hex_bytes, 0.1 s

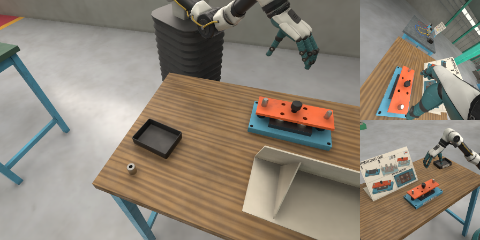R 303 372 576, 2 100 -4, 81 -4 -59, 96, tips 15 -12 123, 21 106 124, 4 106 125, -13 107 122, -28 104 102. Base. Camera 637, -5 74 67, 100 7 0

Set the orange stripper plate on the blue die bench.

7FC800877800800800000800800800800800800800800800800800800800800800800800800
